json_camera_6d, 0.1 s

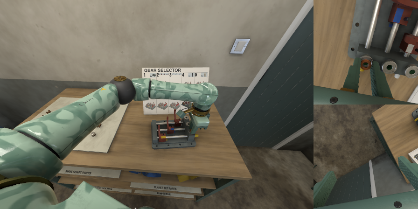R 509 -107 185, 0 75 66, -93 -24 27, 110. L 172 119 507, 0 75 66, -6 -66 75, 18. Base. Camera 524, 0 -75 -66
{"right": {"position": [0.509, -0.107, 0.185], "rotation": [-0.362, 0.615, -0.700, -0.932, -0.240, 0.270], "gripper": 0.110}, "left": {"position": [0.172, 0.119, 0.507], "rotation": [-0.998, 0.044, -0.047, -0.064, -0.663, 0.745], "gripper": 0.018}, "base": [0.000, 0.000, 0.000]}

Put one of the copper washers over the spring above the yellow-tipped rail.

{"right": {"position": [0.509, -0.107, 0.185], "rotation": [-0.362, 0.615, -0.700, -0.932, -0.240, 0.271], "gripper": 0.110}, "left": {"position": [0.172, 0.121, 0.510], "rotation": [-0.998, 0.044, -0.047, -0.065, -0.663, 0.746], "gripper": 0.000}, "base": [0.000, 0.000, 0.000]}
